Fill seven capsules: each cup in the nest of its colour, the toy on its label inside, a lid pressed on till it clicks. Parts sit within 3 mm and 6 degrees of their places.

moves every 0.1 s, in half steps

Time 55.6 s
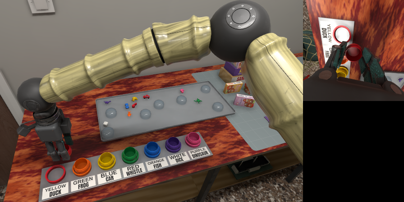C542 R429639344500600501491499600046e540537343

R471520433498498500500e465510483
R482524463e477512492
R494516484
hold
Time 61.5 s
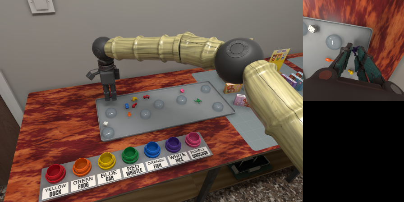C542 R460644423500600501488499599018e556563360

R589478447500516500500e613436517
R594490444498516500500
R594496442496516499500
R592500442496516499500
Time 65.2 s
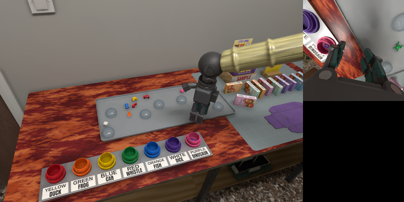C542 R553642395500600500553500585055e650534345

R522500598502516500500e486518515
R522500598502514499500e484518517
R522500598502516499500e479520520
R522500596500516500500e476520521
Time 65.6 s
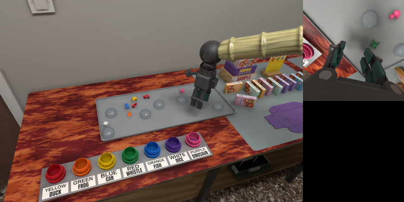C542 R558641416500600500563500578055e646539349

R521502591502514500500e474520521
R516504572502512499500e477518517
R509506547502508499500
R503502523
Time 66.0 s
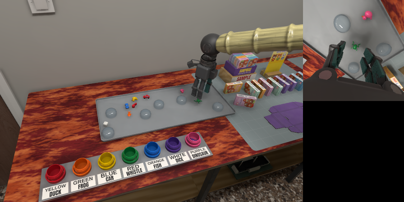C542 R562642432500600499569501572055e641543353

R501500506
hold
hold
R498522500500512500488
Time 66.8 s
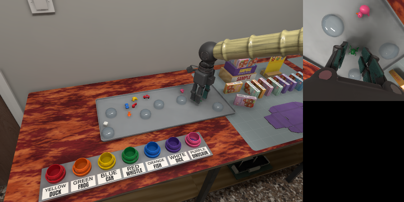C542 R562652433500600500577500564043e639546355

R500522498e503514505
R500510500
hold
hold
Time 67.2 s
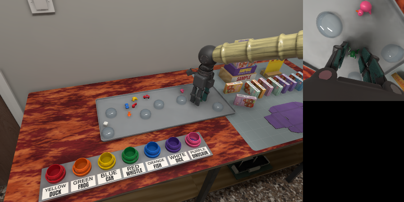C542 R563655433500600500577500564043e639548356

R499500498500500500484
hold
hold
R500500500
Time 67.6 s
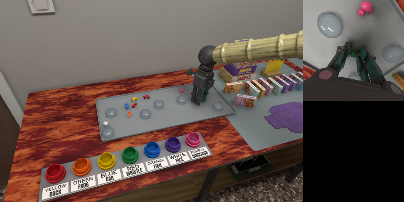C542 R562655433500600500577500564030e639548356

R500500500500500500494
hold
hold
R497462497
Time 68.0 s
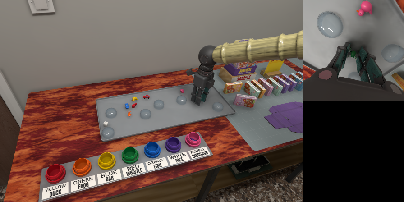C542 R563655433500600500577501564030e639548356

R488430491500504498500
R460430468500508498500e491460486
R431456444500512500500e478466491
R417480433500514500500e462466495
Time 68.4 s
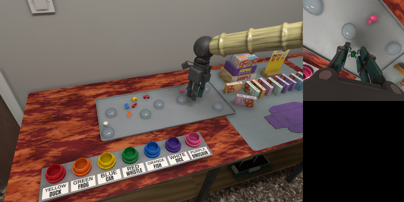C542 R552642425500600501581500559030e637540353

R414492430500514500500e455470499
R412498428500514500500e451472500
R412500428500514502500e446474501
R412500430498512501500e443474499
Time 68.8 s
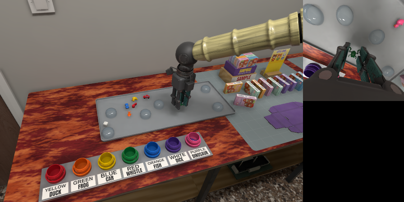C542 R533642410500600501587500550030e626533353

R412500430498512500500e436476499
R412500430500514500500e435476497
R414498430500514502500e435476495
R414498428500514502500e432478494
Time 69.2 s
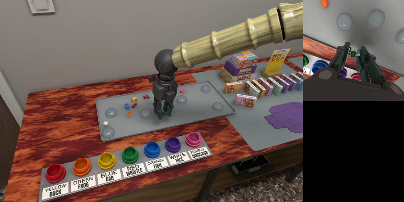C542 R513642394500600500592500540030e611527352

R414500430500514500500e428480493
R414500430500514500500e424482490
R412498430500512502500e423482488
R414498430500512502500e423484486
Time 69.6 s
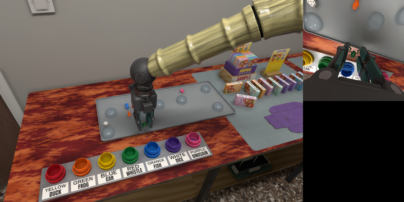C542 R494642379500600500595500531030e594522350

R414500430500514500500e420486483
R414500428500514500500e419488478
R414500428500514502500e419488477
R414500430500514502500e420490475
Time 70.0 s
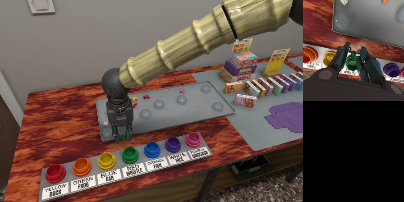C542 R475642364500600500598500520030e575519345

R414500430500514502500e418494472
R414500430500512500500e417496470
R414500430500512500500e417498468
R414502430500514502500e420502466
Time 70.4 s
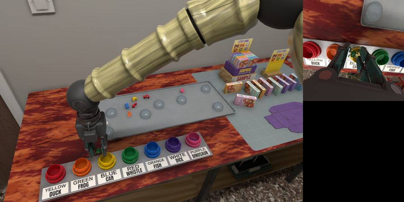C542 R455642348500600500599499510030e556518339

R423506436500512502500e428506466
R445512454500508502500e444508476
R467518474500506500500e464510487
R486512490
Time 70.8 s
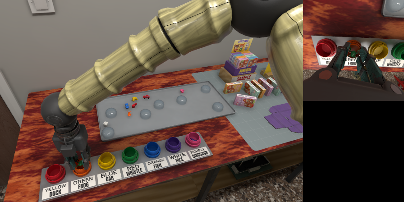C542 R444645340501600500600499504030e543520333

hold
R502498500
hold
hold
hold
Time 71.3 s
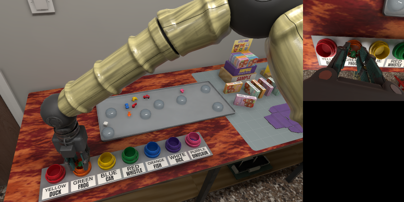C542 R444645340500600500600500504030e543520333

R500500500500500500510
hold
hold
hold
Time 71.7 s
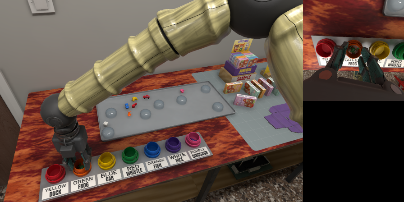C542 R444645340500600500600500504040e543520333

R500498500500500500504
hold
hold
hold
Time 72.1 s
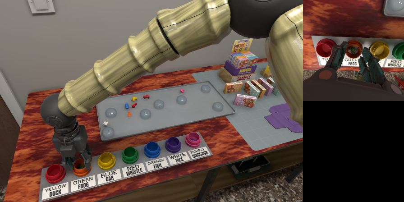C542 R444645340500600500600500504044e543520333

R506488526500504500500
R513476557500510500500
R518480580500514502497e531508524
R519492593500514500500e530520530
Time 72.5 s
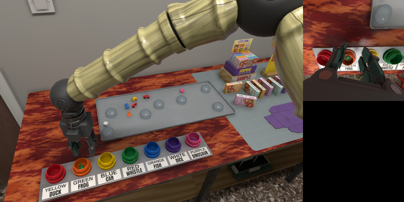C542 R447641353500600500600500496041e547521336

R521498600500514500500e526524531
R522500598500514500500e522522528
R522498596502514500500e518524527
R522500598502514500500e517526525
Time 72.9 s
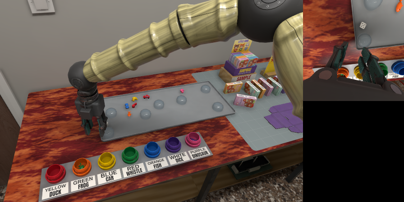C542 R452641375500600500599500485041e552526343

R520502597500514500500e513530524
R520502589500512498500e509530523
R516504570502510500500
R511504550502508500500
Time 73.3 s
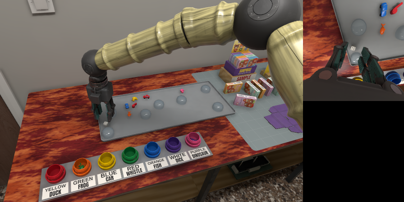C542 R457642393500600499597500477041e555533348

R505502524
R501500506
hold
hold
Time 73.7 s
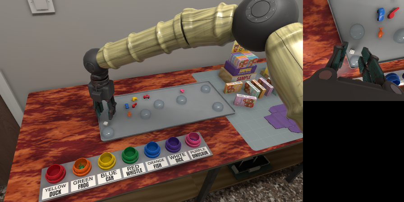C542 R457642395500600500597500476041e555534348

R498528500500500500490
R499552498
R500550498e494524509
R500532498e498518508
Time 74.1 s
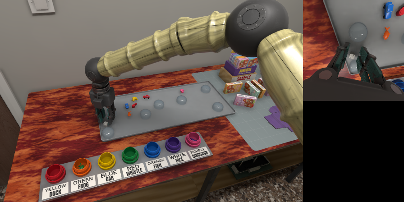C542 R457651395500600500597500476031e553538350

R500514498
hold
hold
R500500500502500500480
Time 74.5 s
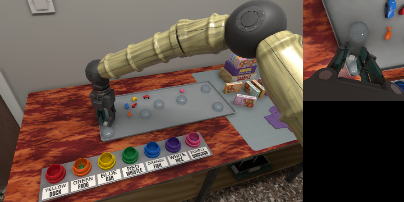C542 R457652395500600500597500476031e553539350

hold
R500500500500500500500
hold
hold
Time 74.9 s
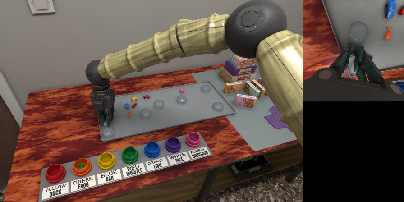C542 R457652395500600500597500476016e553539350

R500498500500500500493
hold
R500500498500500500504
R500500498
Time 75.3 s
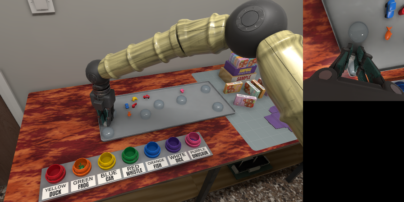C542 R457652395500600500597500476015e553538350

hold
hold
hold
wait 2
R502464499500498500500
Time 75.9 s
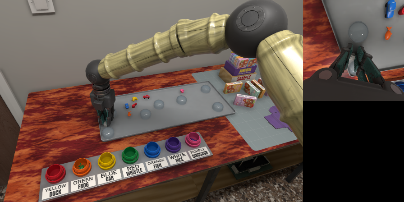C542 R457652395500600500597500476015e553538350

R511432496500492500500e525464492
R543432482500484500500e557452495
R577458469500476500500e582448499
R597480464498470500500e594452502
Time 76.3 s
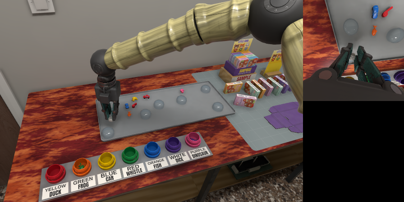C542 R466640391500600501599501487015e565528348

R600492460498470500500e594462502
R602498459499470498500e597470501
R602500459499470498500
R602500461498470500500
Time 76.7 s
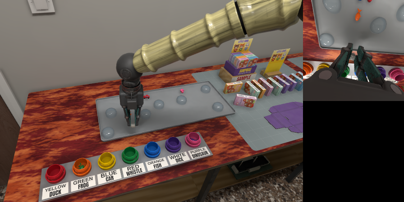C542 R488639382500600501599500510015e586520348

R602500461498470500500e596482496
R601502458499470498500e598488495
R602504459499470498500e597490490
R598506460499470498500e594494487
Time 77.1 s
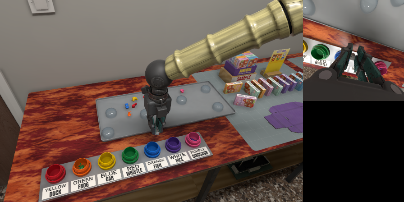C542 R510639373499600501594500533015e607516345

R589514464499474498500e584502491
R557526477498482500500e546508499
R523536491e510512509
R502526499499498498500e494510509
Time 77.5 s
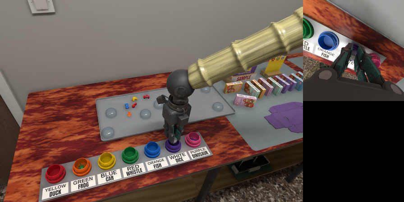C542 R523644367499600500589501545015e619518345

hold
hold
hold
R500500500500500500510
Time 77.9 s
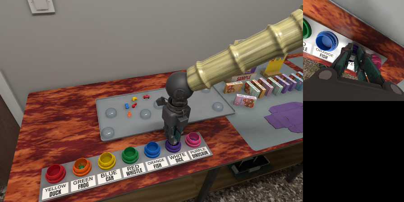C542 R523645367500600500589500546015e618518345

hold
hold
hold
R498500500500500500504
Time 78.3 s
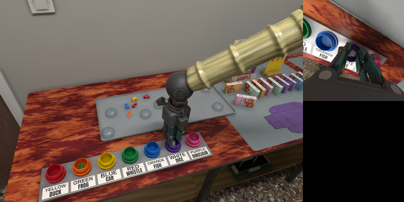C542 R523645367500600500589500546026e618518345

hold
hold
hold
R478484522500490500525
